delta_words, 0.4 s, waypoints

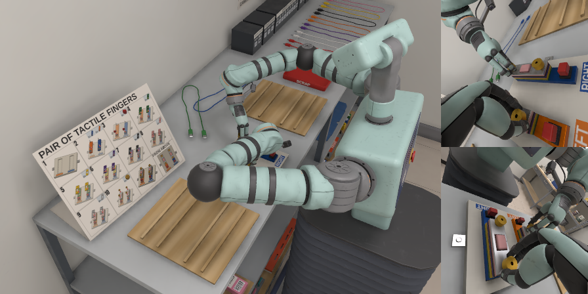R 86 930 1075, 0 100 2, 23 2 -97, 16, tips 11 24 104, 18 53 105, 4 53 105. L 107 931 943, 0 100 -2, 48 -2 -88, 17, tips 14 -25 104, 18 -54 105, 3 -54 105. Base. Camera 1847, 1 68 74, 100 -1 0

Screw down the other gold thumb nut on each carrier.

R right 1 up 1 near 2 cw 47 tipleft 1 close 15t504509498i499494498m500497499 L left 1 near 1 cw 48 close 15t499493497i499505498m501502499 B500500500
